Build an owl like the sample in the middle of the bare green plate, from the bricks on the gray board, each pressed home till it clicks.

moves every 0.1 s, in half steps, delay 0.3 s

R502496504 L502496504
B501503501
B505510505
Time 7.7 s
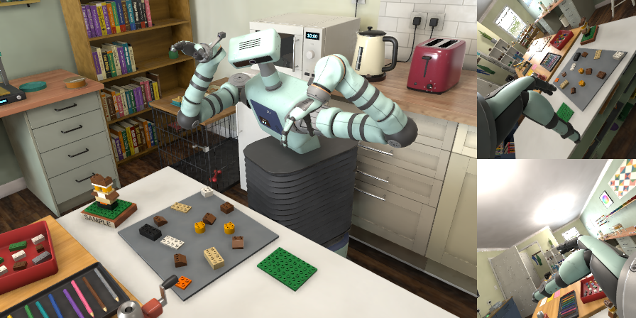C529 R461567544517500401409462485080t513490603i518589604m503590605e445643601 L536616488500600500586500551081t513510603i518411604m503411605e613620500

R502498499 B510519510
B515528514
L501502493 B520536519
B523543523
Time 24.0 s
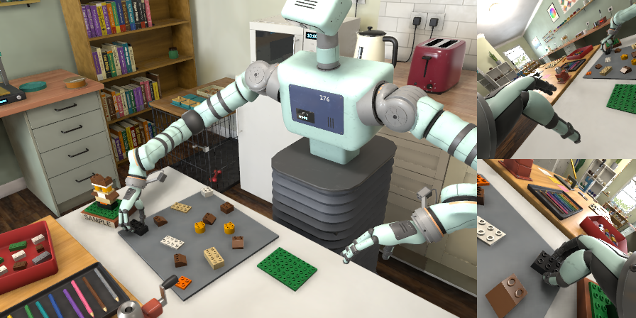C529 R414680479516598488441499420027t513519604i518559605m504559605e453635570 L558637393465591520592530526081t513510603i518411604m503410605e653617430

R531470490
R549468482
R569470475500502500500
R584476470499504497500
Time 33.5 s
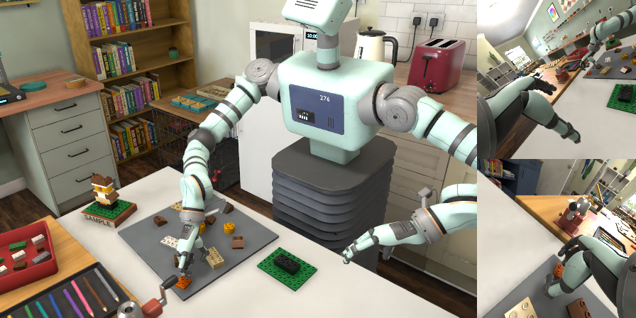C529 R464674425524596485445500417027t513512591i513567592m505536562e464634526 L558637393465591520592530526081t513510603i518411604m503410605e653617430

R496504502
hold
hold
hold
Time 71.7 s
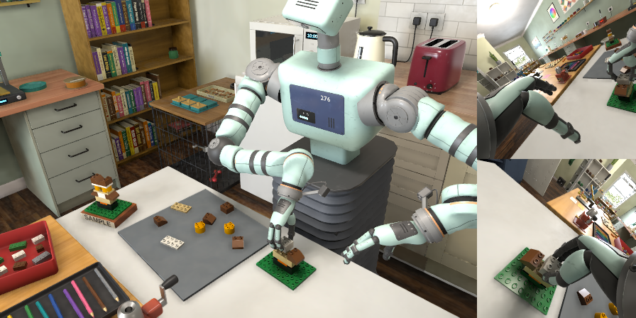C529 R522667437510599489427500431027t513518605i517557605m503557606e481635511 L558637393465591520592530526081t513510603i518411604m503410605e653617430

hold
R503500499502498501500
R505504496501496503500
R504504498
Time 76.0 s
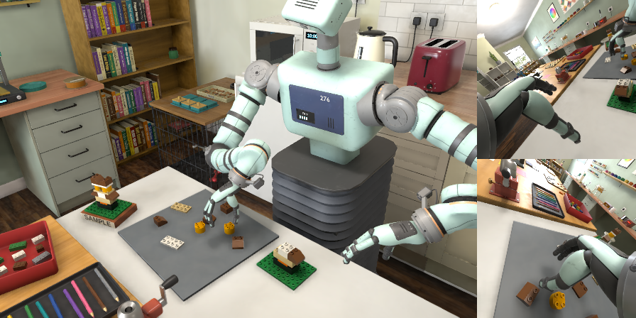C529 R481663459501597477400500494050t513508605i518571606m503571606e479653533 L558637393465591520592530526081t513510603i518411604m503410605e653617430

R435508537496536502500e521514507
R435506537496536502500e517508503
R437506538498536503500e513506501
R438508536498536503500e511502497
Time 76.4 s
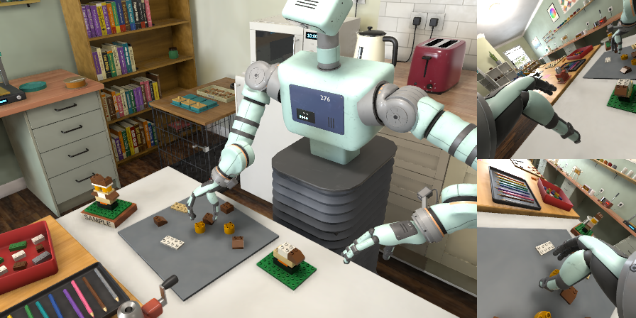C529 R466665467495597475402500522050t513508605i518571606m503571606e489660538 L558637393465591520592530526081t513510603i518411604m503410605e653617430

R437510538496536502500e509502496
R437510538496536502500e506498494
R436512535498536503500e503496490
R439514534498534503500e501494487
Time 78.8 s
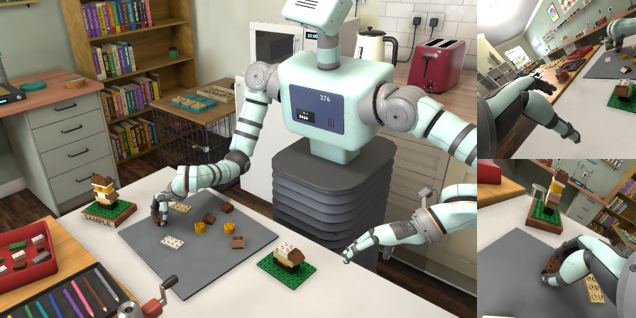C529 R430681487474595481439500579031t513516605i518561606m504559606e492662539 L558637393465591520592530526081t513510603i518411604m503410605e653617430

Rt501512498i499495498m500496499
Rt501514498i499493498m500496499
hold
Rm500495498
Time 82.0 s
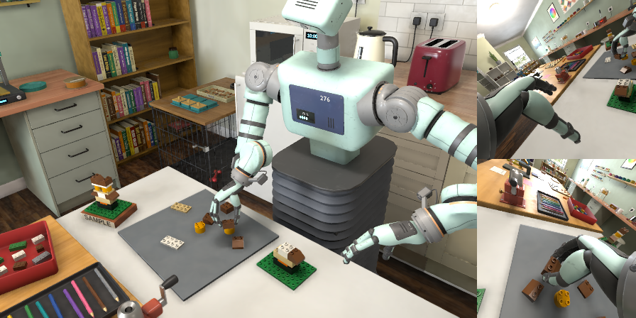C529 R487664458505595469402499482027t512518605i518557605m503557606e498664538 L558637393465591520592530526081t513510603i518411604m503410605e653617430

R563500467499462497500e480482479
R563502467501464498500e481480477
R564504468500464500500e483480474
R559508469498468499500e484482475
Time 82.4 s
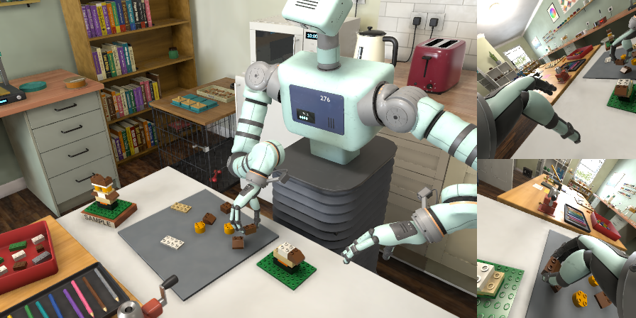C529 R501663450514595471411499455027t512518605i518557605m503557606e495661535 L558637393465591520592530526081t513510603i518411604m503410605e653617430

R542512478499478497500e487486483
R525514489499486497500
R512510495t501511498i500494499
R503504499t501509498
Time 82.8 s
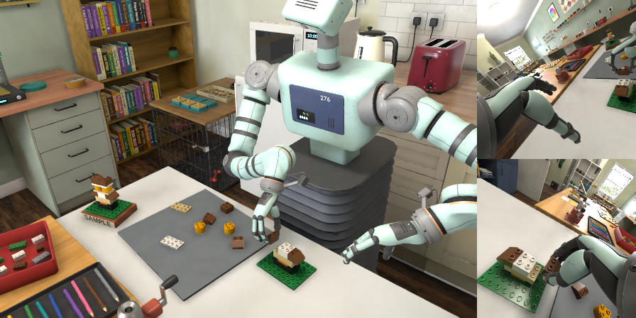C529 R514665444520595476424499435027t512518605i518557605m503557606e492657529 L558637393465591520592530526081t513510603i518411604m503410605e653617430

hold
hold
Rm500497499
hold
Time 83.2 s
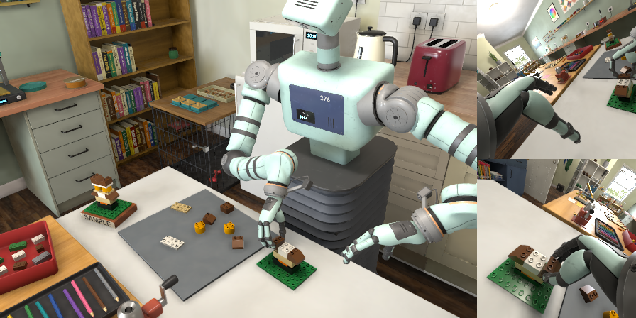C529 R517668442522595477428500431027t513517605i518557606m503557606e491656528 L558637393465591520592530526081t513510603i518411604m503410605e653617430

R501498503
R503502502499498502500
R504504500
R502502501498498499500
hold
R501500503
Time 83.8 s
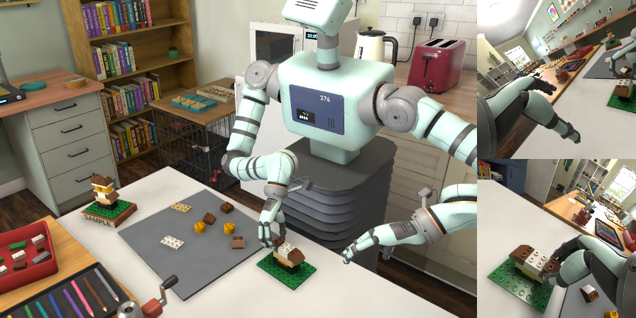C529 R517668441522595477428500431027t513517604i518557606m503557606e491656529 L558637393465591520592530526081t513510603i518411604m503410605e653617430

R501502503
hold
hold
R499500502499500502500t501512498i499493498m501495499
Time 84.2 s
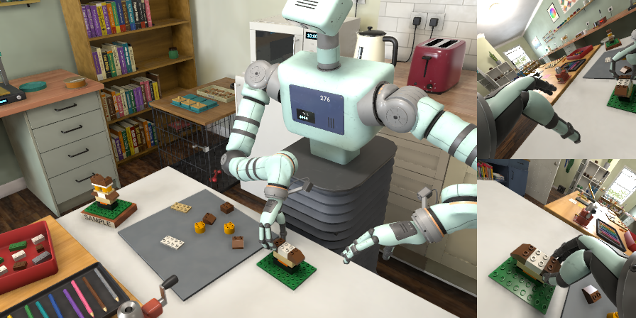C529 R518670441522595476429499430027t513517604i518557606m503557606e490656529 L558637393465591520592530526081t513510603i518411604m503410605e653617430

R499502502t501518496i499489497m501493498
R502506501t502521495i499487496
R502508501
R502506501
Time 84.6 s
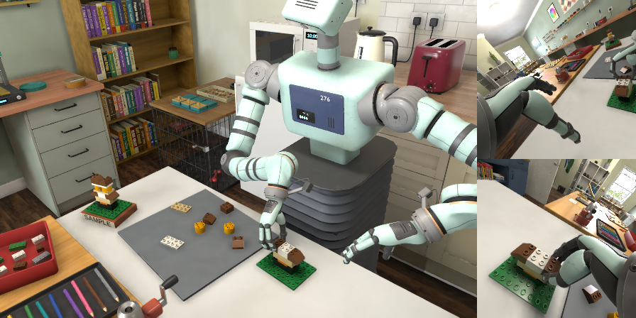C529 R518670441522595476429499430027t513517604i518557606m503557606e490656529 L558637393465591520592530526081t513510603i518411604m503410605e653617430

R502506501502500501500
R503506499
hold
R502506501
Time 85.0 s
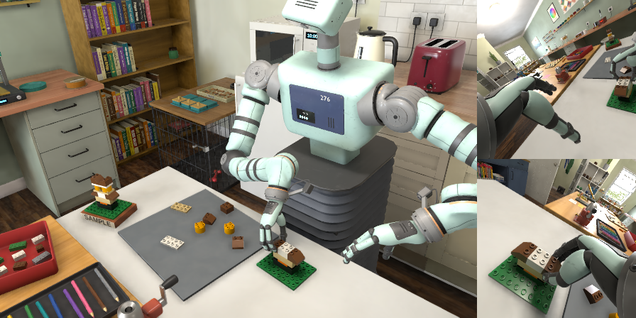C529 R518671441522595476429498430026t513518604i517557605m504557605e490656529 L558637393465591520592530526081t513510603i518411604m503410605e653617430

hold
Rt501515496i500491497m500495498
R499502502t500505499i500497499m500498499
R499498502t500499500i500501500m500501500
R499496502t500499500i500501500
Rt500499500i500502500m500502500
R501496503t500498500i500503500m500503500
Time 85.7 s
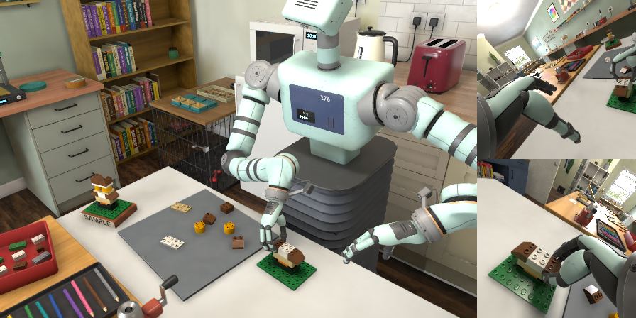C529 R518671441521595476429499430027t513517604i518557605m504557605e490656529 L558637393465591520592530526081t513510603i518411604m503410605e653617430

R501494503t500495500i500507500m500507500
R501484503t500493500i500509500m500509500
R501474503t500497500
R501470503e494490490
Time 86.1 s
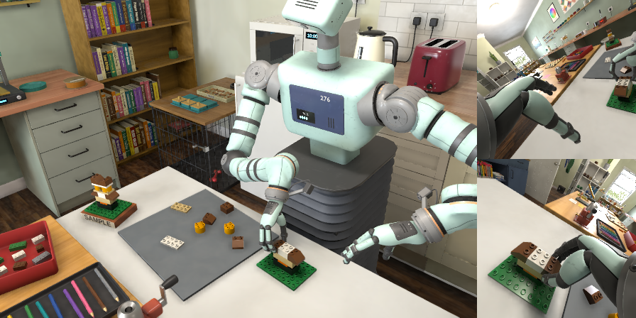C529 R518671441521595477429499430033t513514604i518560605m504560605e490656529 L558637393465591520592530526081t513510603i518411604m503410605e653617430

R501470503i500501500e487484486
R498470503e487486486
R498472503e489488487
R501482503
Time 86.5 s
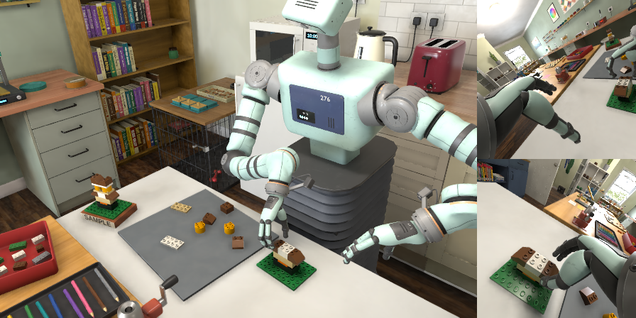C529 R518666441521595476429498430045t513510604i518568605m504568605e491655527 L558637393465591520592530526081t513510603i518411604m503410605e653617430

hold
hold
hold
Ri500501500m500499500
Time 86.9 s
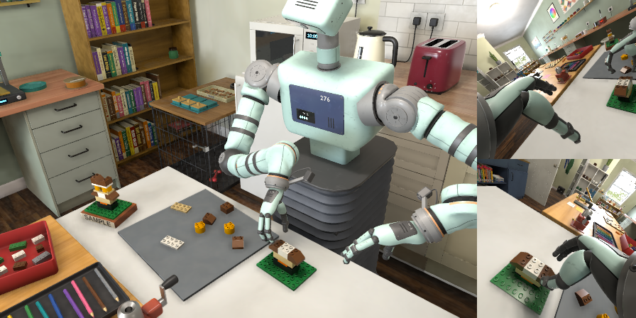C529 R518662441521595476429499430045t513511604i518568605m504568605e489653525 L558637393465591520592530526081t513510603i518411604m503410605e653617430

Rt500495501i499506501m500492498
Rt500488501i497514501m500475482
Rt500482499i496518499m501471466
R499496502t500484498i496514498m502480466
Rm501492478
Ri499503499m500499490
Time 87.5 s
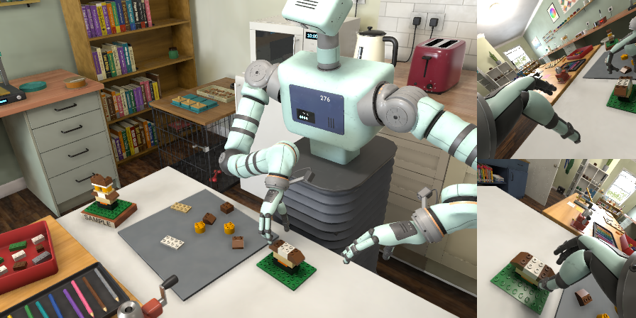C529 R518662441521595477429499430048t513506605i517575606m503557601e489653525 L558637393465591520592530526081t513510603i518411604m503410605e653617430

Rm500499494
hold
R492498509t500505501i500494501e484496505
R478500522500496500500t500509500i500488496m500500499e459488516
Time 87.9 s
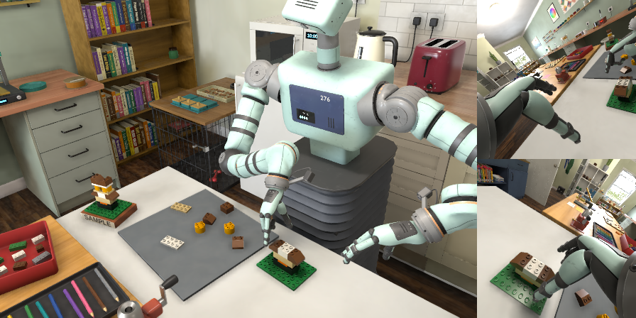C529 R518661441521595477429499430060t513490603i513588604m505537566e489653525 L558637393465591520592530526081t513510603i518411604m503410605e653617430

R461502536500494500500t500511495i500489495e447492532
R447504548500494500500t500513488i500489488e453504554
R437506558502492501500t500511487i500490489
R429508563502492501500t500508492i500497496
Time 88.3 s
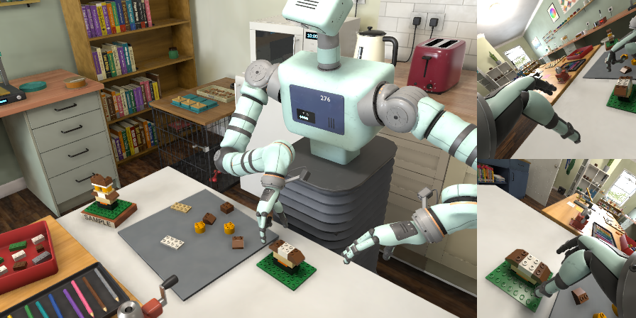C529 R515662444521595477430498428048t513496604i513578604m505536563e485652527 L558637393465591520592530526081t513510603i518411604m503410605e653617430

R428510565502492501500t500507499i500495499m500500499
R426510566502492501500t500500499i500500498m501500500
R426508566502492501500t500503500i500497499m500500499
R428508565503492502500t501512497i502489497m500500498e453468591
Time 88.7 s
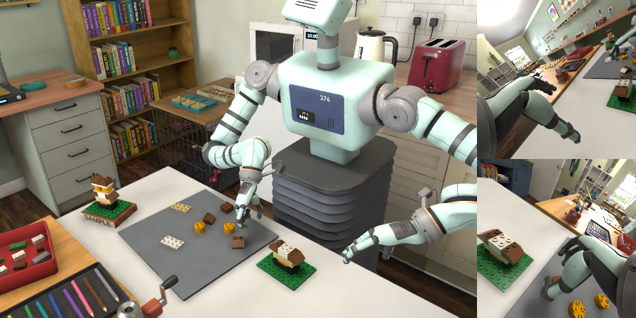C529 R500664457522595479434498425030t513510592i513569593m505537563e473653541 L558637393465591520592530526081t513510603i518411604m503410605e653617430

R428510565503492502500t500500499i500499499m499500500e458462591
R426512566502492501500t500507497i501493497m500500499
R426512566502492501500t500494499i499506500m500500501
R428510565502492501500t500496500m500500501
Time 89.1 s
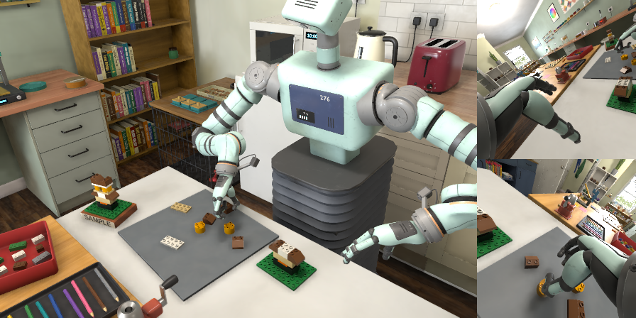C529 R484666471523596482439499420019t513517591i514562591m505537561e463648562 L558637393465591520592530526081t513510603i518411604m503410605e653617430

R428512565501492503500
R427514564501492503500
R427516564502492501500
R428516565502492501500
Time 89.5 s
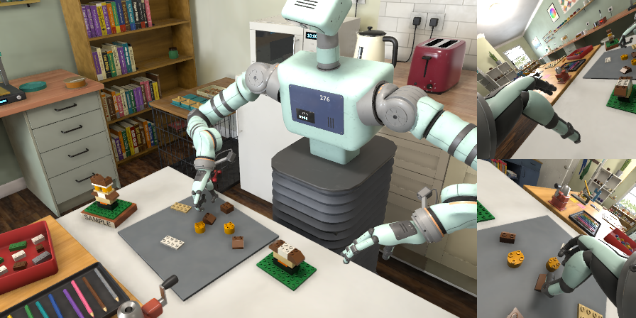C529 R468670485523596484445499417025t513513590i513566591m505536562e457639582 L558637393465591520592530526081t513510603i518411604m503410605e653617430

R437518558502492501500
R448518547502494501500
R463514532501496503500
R480510519
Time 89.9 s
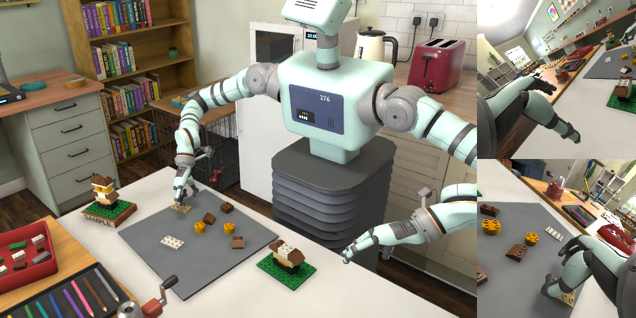C529 R452674499523596486450500413027t513512591i513567591m505536562e456627598 L558637393465591520592530526081t513510603i518411604m503410605e653617430

R493506508500498500500
hold
hold
hold
